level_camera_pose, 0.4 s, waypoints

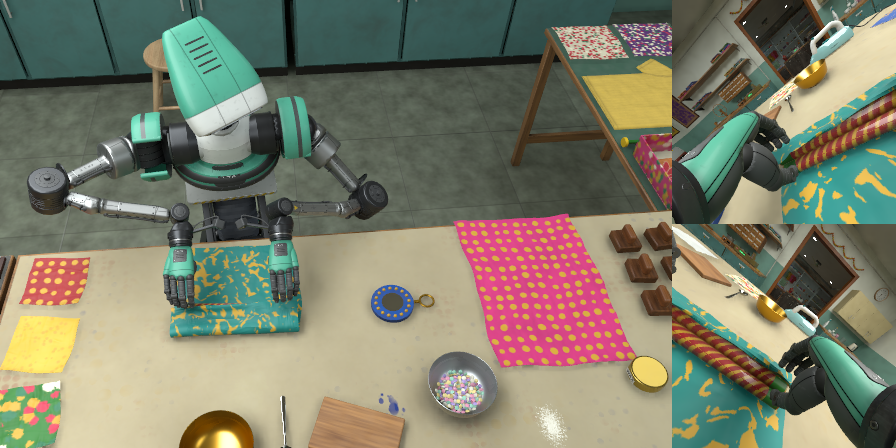R -362 1350 931, 4 91 -42, 10 -42 -90, 36, tips 15 21 124, 21 72 125, 4 73 126, -12 73 121, -27 75 109. L -132 1347 948, 4 91 -42, -9 42 90, 37, tips 15 -21 124, 21 -72 126, 4 -72 125, -13 -73 122, -28 -75 109. Base. Camera 2270, 1 75 66, 100 -1 0
R410838483504591458510458410036t500500500i500500500m500500500r500500500l500500500 L467837487504591458491542590037t500500500i500500500m500500500r500500500l500500500 B500500500

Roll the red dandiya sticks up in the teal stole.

R403817463510590458520457412036m499501500 L488820474504592460491540591036t500501500
